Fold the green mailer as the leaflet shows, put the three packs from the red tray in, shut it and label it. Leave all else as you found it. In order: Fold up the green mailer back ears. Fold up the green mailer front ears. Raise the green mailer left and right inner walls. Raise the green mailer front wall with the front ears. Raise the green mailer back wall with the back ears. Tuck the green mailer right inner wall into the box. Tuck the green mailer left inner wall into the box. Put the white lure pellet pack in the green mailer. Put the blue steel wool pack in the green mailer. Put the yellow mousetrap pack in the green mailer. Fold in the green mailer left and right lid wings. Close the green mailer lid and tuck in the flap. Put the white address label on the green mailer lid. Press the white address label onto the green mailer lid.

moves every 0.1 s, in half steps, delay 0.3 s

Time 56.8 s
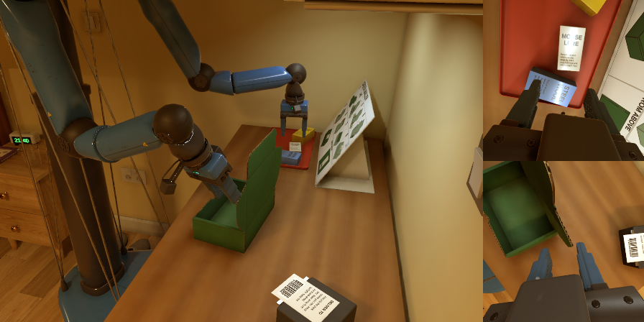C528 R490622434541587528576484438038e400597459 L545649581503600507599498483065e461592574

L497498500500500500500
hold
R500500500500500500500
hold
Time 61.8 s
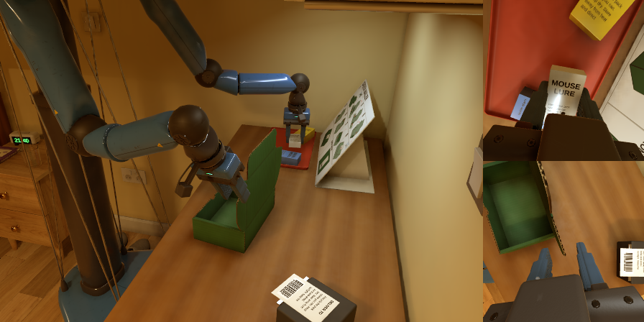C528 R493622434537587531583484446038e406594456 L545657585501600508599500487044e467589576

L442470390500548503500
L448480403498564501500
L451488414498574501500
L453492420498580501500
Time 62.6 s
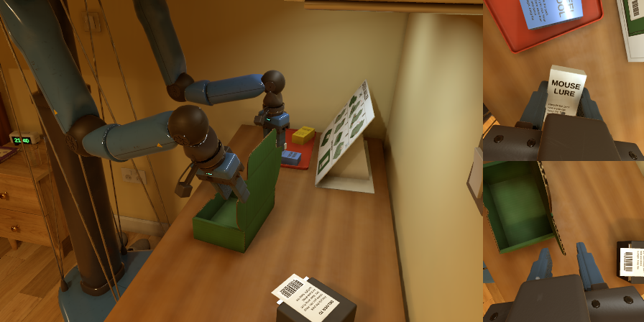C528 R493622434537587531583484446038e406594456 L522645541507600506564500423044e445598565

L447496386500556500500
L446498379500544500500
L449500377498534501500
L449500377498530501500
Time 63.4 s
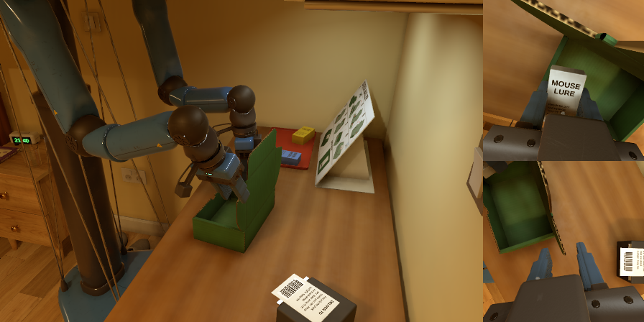C528 R493622434537587531583484446038e406594456 L501644497509600500489501401044e440598553

L458530400497524500500
L475558438497514500500
L492580478
L500578497
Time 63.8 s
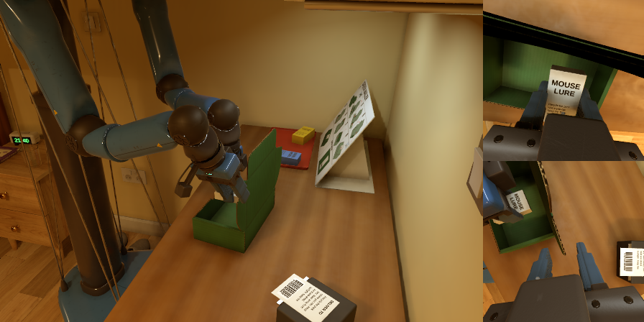C528 R493622434537587531583484446038e406594456 L488646468508600498464501407044e442593539

L501564502
L501552502
L500544500
L500526500500500500500
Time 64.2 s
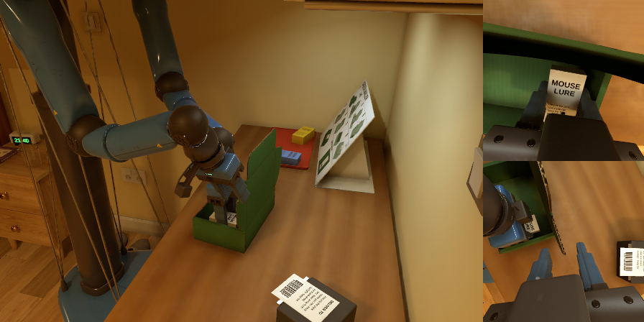C528 R493622434537587531583484446038e406594456 L486662462508600497460500408044e443590533

hold
hold
hold
L500500503500500500510
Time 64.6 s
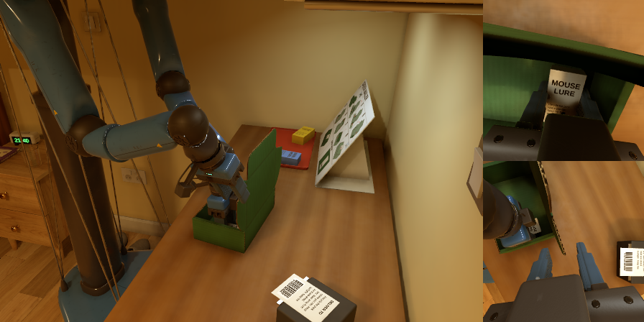C528 R493622434537587531583484446038e406594456 L486670462508600497460500408044e444588531

L500500503500500500507
hold
L500494500
L498464501
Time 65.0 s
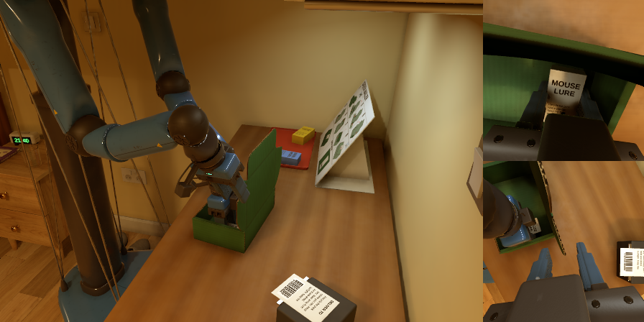C528 R493622434537587531583484446038e406594456 L486670462508600496460500408044e444588531

L497430503
L496404508
L501394520
L519426559
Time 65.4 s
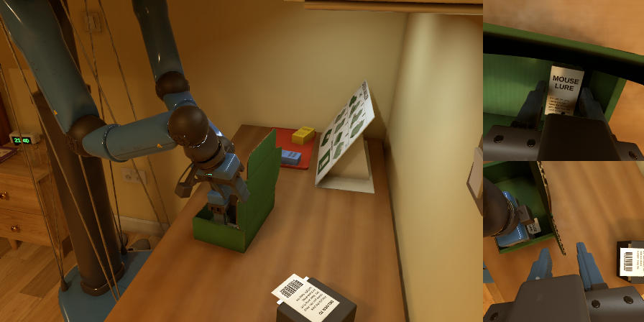C528 R493622434537587532583484446038e406594456 L486665463508600496460500408051e443589532

L541464595
L552488615
L555498620500500500525
L554502618
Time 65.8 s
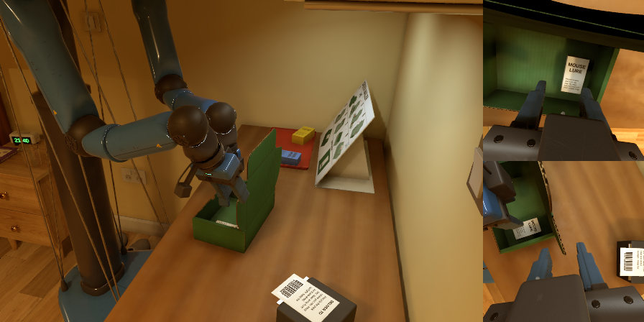C528 R493622434537587532583484446038e406594456 L489646471508600496460500408051e441593539

L551500618
L551500618
L554502618
L554502618503498500500
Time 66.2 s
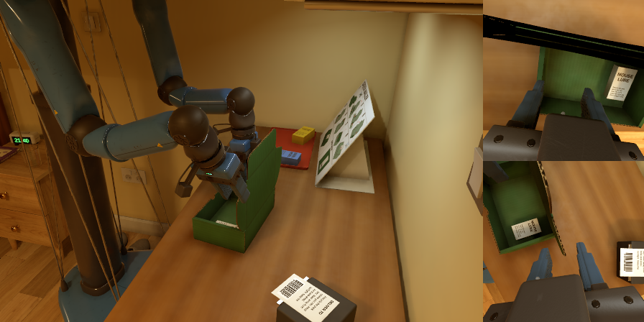C528 R493622434537587531583484446038e406594456 L501646497508600495460499408063e440598553

L554502618
L554502618
L553502619
L554502621
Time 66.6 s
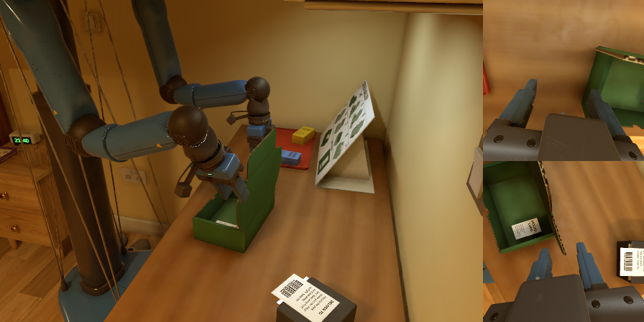C528 R493622434537587532583484446038e406594456 L513646523507600496461499408076e439600562

L554500618
L552500612
L548502608
L540500588
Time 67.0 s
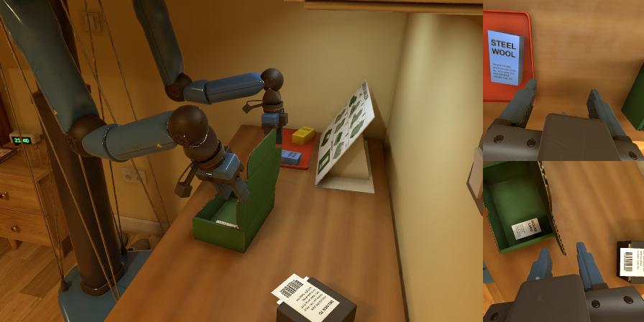C528 R493622434537587532583484446038e406594456 L524646545507600496461499408076e442599567

L531500567
L516500539
hold
hold
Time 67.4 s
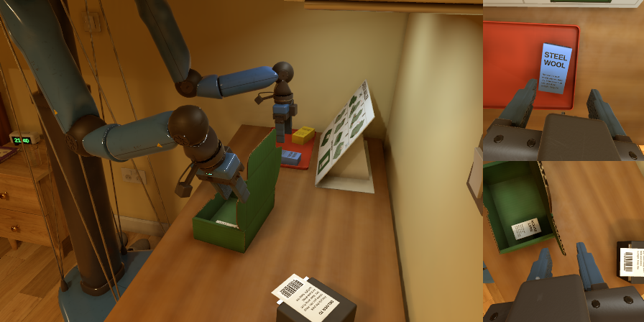C528 R493622434537587531583484446038e406594456 L535646569507600496461499408076e450597572

hold
hold
L504530499
L507560497
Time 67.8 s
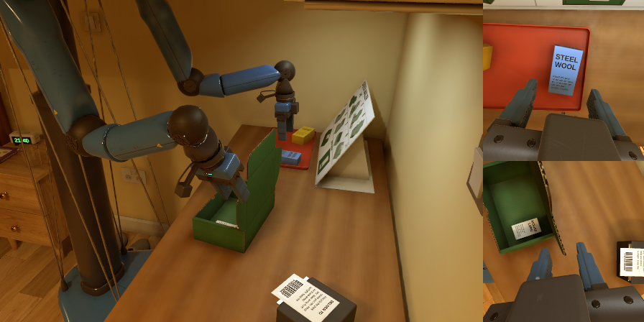C528 R493622434537587531583484446038e406594456 L536646573508600496461499408076e452596573

L506572495
L506570495
L505560496
L503544497
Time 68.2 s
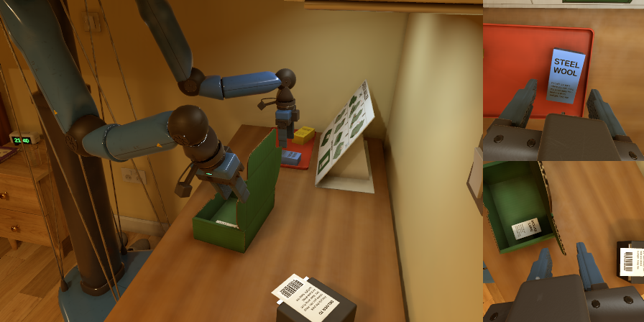C528 R493622434537587531583484446038e406594456 L537655572507600496461499408076e453596573

L502522499
L500506500
hold
L499500498500500500493
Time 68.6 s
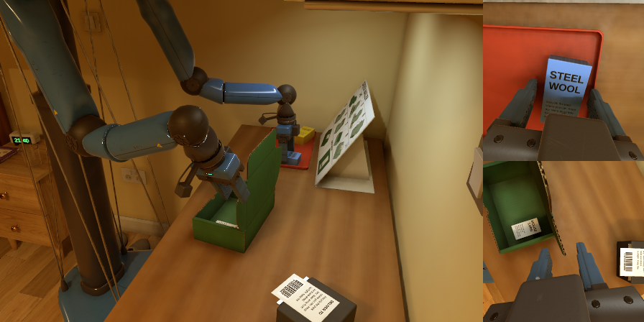C528 R493622434537587531583484446038e406594456 L538667571507600496461499408076e455595573

hold
L500498500
hold
hold
L498500501500500500493
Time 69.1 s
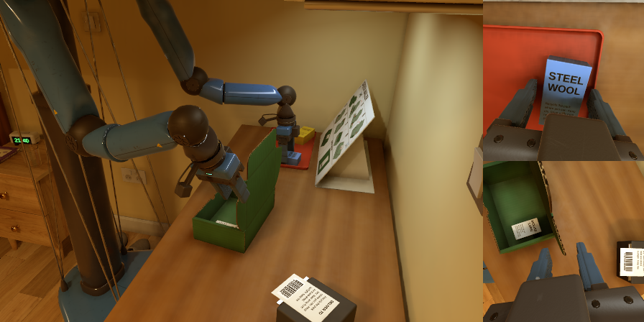C528 R493622434537587531583484446038e406594456 L538668571507600496461500408076e455595573

hold
L500500500502500499493
hold
L500500500500500500493
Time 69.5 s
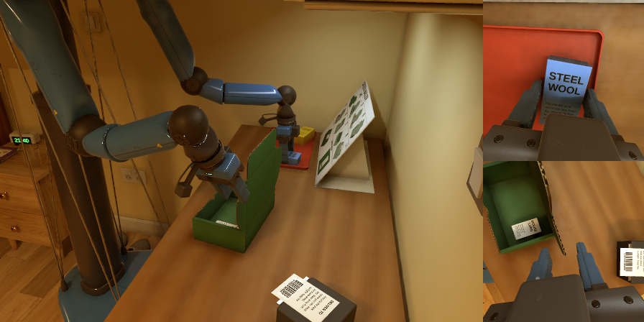C528 R493622434537587531583484446038e406594456 L538667571507600496461500408062e455595573

hold
hold
hold
hold
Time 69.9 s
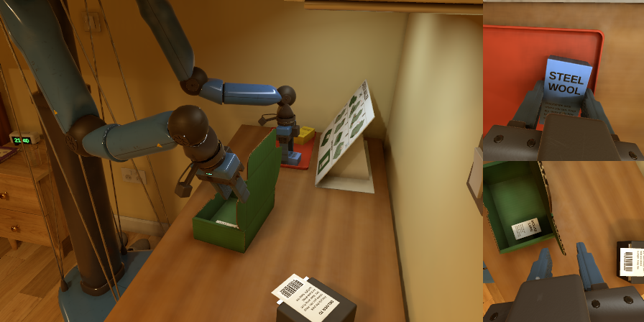C528 R493622434537587531583484446038e406594456 L538667571508600497461500408055e455595573

L497466497
L494430489
L486408470
L474402449
L462428421
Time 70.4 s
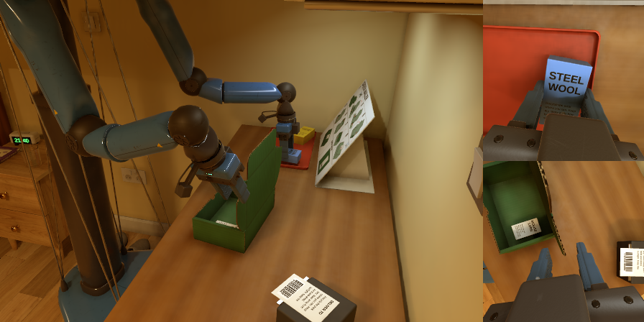C528 R493622434537587531583484446038e406594456 L538665571508600497461500408054e454596573

L451460398
L444482386
L444490383
L444494383
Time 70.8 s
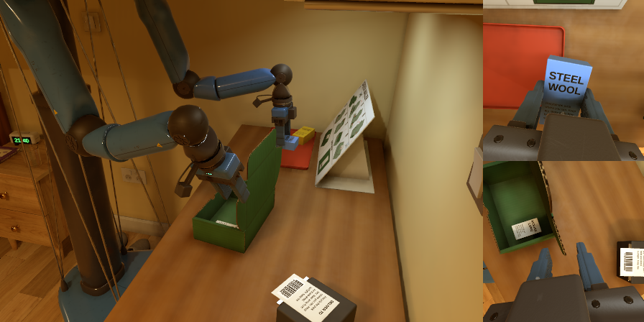C528 R493622434537587531583484446038e406594456 L531645557508600497461501408054e449598570

L441496383
L443496384
L444496383
L443494382
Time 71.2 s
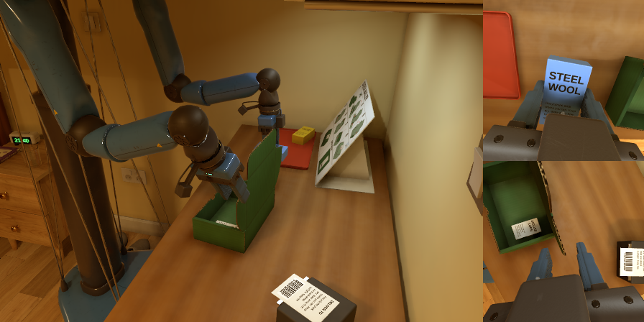C528 R493622434537587531583484446038e406594456 L519643532508600498461501408054e442599565

L444498383
L450512394
L456532410
L473560447
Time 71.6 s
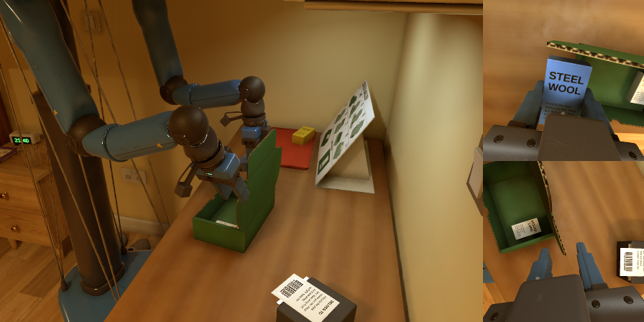C528 R493622434537587531583484446038e406594456 L506642506508600498461501408054e440599558

L491580482
L497576497
L500562500
L500552500
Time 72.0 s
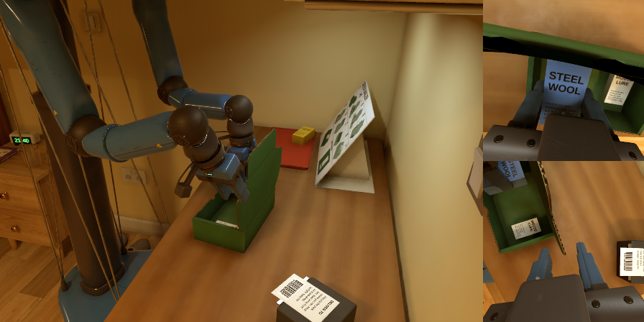C528 R493622434537587531583484446038e406594456 L499652491508600498461501408054e440597551

L500542500
L500522500
L500506500
L498500501
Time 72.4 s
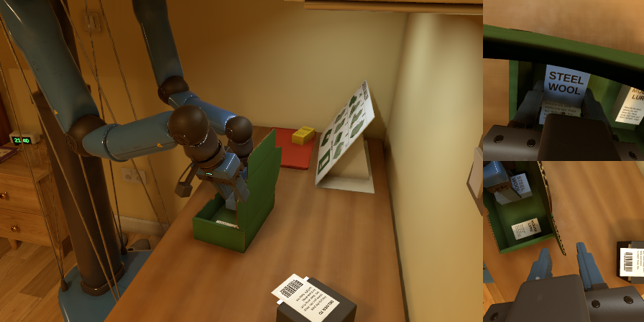C528 R493622434537587531583484446038e406594456 L499666490508600497461500408054e441597551

hold
L500498500500502500510
L499500498500502500507
hold
hold
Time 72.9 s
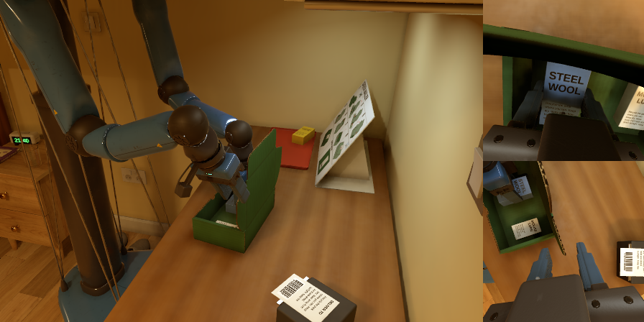C528 R493622434537587531583484446038e406594456 L499667490508600497461500408054e441597551

L500498500
hold
hold
hold
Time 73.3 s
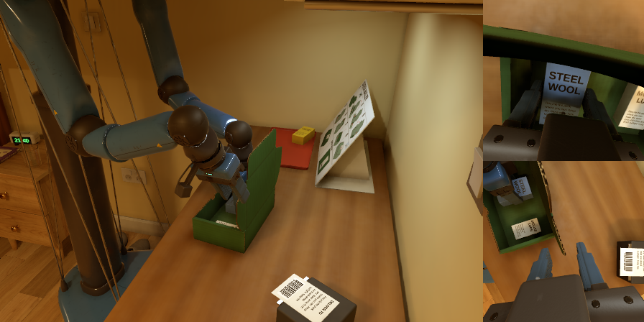C528 R493622434537587531583484446038e406594456 L498667490508600497460500408061e441597551

L500494500
L497466500
L495432504500498500500
L500408516500496500500
L509404537500492500500
L528436570500482497500
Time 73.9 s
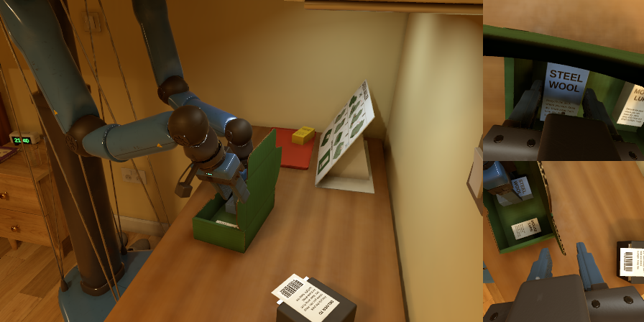C528 R493622434537587531583484446038e406594456 L498666490508600497460500408061e440597551

L546476602502474496500
L556496617503472497500
L558500620503470497511
L557500618502466496500
